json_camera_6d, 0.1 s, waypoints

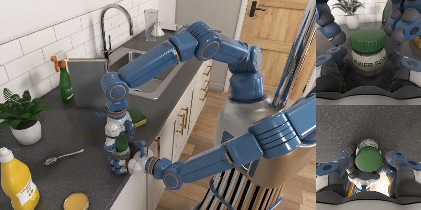R -133 125 831, -2 82 57, 44 -50 75, 64, tips 0 -43 116, 15 43 117, -15 43 117. L -125 173 858, -84 -22 49, 53 -47 70, 80, tips 0 51 116, 15 -51 118, -15 -51 118. Camera 662, 2 -82 -57
{"right": {"position": [-0.133, 0.125, 0.831], "rotation": [-0.899, -0.267, 0.346, 0.436, -0.504, 0.746], "gripper": 0.064, "thumb": [0.000, -0.043, 0.116], "index": [0.015, 0.043, 0.117], "middle": [-0.015, 0.043, 0.117]}, "left": {"position": [-0.125, 0.173, 0.858], "rotation": [-0.078, -0.854, -0.514, 0.530, -0.472, 0.705], "gripper": 0.080, "thumb": [0.000, 0.051, 0.116], "index": [0.015, -0.051, 0.118], "middle": [-0.015, -0.051, 0.118]}}

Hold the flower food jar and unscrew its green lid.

{"right": {"position": [-0.133, 0.128, 0.834], "rotation": [-0.900, -0.272, 0.341, 0.435, -0.496, 0.752], "gripper": 0.067, "thumb": [0.000, -0.045, 0.116], "index": [0.015, 0.044, 0.117], "middle": [-0.015, 0.044, 0.117]}, "left": {"position": [-0.128, 0.173, 0.859], "rotation": [-0.079, -0.855, -0.513, 0.529, -0.472, 0.706], "gripper": 0.069, "thumb": [0.000, 0.044, 0.116], "index": [0.015, -0.045, 0.118], "middle": [-0.015, -0.045, 0.118]}}
